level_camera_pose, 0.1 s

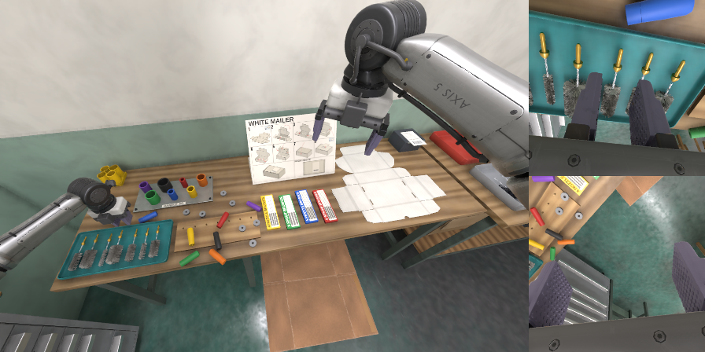R 161 249 313, 0 100 0, 91 0 -42, 94. L -513 634 330, 0 100 0, 99 0 17, 28. Camera 740, 0 76 65, 100 0 0
R540562328500600500591500458094 L372658333500600500599500517028

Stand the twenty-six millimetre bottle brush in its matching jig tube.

L372659333500600500599500517028
